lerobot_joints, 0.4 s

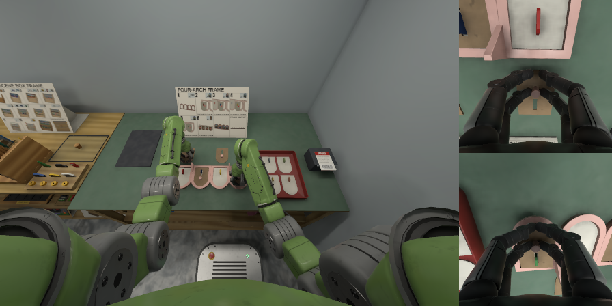R joints -20 -11 48 73 128 144 55, 442 -48 38, -5 6 -100, 1 100 6, 0, tips 18 -6 146, 18 7 146, -18 12 146, -18 -12 147. L joints 6 19 37 40 41 -121 -55, 591 249 19, -4 0 -100, 2 100 0, 7, tips 18 12 146, 18 -11 147, -18 -13 147, -18 15 147. Torso joints 724. Base. Head 0 54. Camera 107 1 751, 58 0 -81, 0 -100 0
{"right_j1.pos": -19.8, "right_j2.pos": -11.4, "right_j3.pos": 47.9, "right_j4.pos": 73.0, "right_j5.pos": 127.6, "right_j6.pos": 143.9, "right_j7.pos": 55.1, "right_grip.pos": 0, "right_thumb_x.pos": 18.1, "right_thumb_y.pos": -5.7, "right_thumb_z.pos": 146.2, "right_index_x.pos": 18.4, "right_index_y.pos": 7.4, "right_index_z.pos": 146.2, "right_middle_x.pos": -18.4, "right_middle_y.pos": 12.4, "right_middle_z.pos": 146.4, "right_ring_x.pos": -18.4, "right_ring_y.pos": -12.2, "right_ring_z.pos": 146.6, "left_j1.pos": 5.5, "left_j2.pos": 18.5, "left_j3.pos": 37.1, "left_j4.pos": 40.4, "left_j5.pos": 41.2, "left_j6.pos": -121.2, "left_j7.pos": -54.9, "left_grip.pos": 5, "left_thumb_x.pos": 18.3, "left_thumb_y.pos": 11.8, "left_thumb_z.pos": 146.2, "left_index_x.pos": 18.4, "left_index_y.pos": -10.9, "left_index_z.pos": 146.5, "left_middle_x.pos": -18.4, "left_middle_y.pos": -12.9, "left_middle_z.pos": 147.1, "left_ring_x.pos": -18.4, "left_ring_y.pos": 15.1, "left_ring_z.pos": 147.1, "t1.pos": 724.2, "forward.pos": 0.0, "left.pos": 0.0, "turn_left.pos": 0.0, "pan.pos": 0.0, "tilt.pos": 54.3}

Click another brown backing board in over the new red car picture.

{"right_j1.pos": -19.5, "right_j2.pos": -11.0, "right_j3.pos": 46.8, "right_j4.pos": 73.2, "right_j5.pos": 128.5, "right_j6.pos": 142.7, "right_j7.pos": 55.6, "right_grip.pos": 0, "right_thumb_x.pos": 18.1, "right_thumb_y.pos": -3.2, "right_thumb_z.pos": 144.8, "right_index_x.pos": 18.4, "right_index_y.pos": 3.6, "right_index_z.pos": 144.9, "right_middle_x.pos": -18.4, "right_middle_y.pos": 6.6, "right_middle_z.pos": 144.2, "right_ring_x.pos": -18.4, "right_ring_y.pos": -6.4, "right_ring_z.pos": 144.4, "left_j1.pos": 5.5, "left_j2.pos": 18.5, "left_j3.pos": 37.1, "left_j4.pos": 40.4, "left_j5.pos": 41.2, "left_j6.pos": -121.2, "left_j7.pos": -54.9, "left_grip.pos": 0, "left_thumb_x.pos": 18.2, "left_thumb_y.pos": 5.4, "left_thumb_z.pos": 147.2, "left_index_x.pos": 18.4, "left_index_y.pos": -4.6, "left_index_z.pos": 146.5, "left_middle_x.pos": -18.4, "left_middle_y.pos": -12.7, "left_middle_z.pos": 146.7, "left_ring_x.pos": -18.4, "left_ring_y.pos": 15.1, "left_ring_z.pos": 146.1, "t1.pos": 724.2, "forward.pos": 0.0, "left.pos": 0.2, "turn_left.pos": 0.0, "pan.pos": 0.0, "tilt.pos": 54.3}
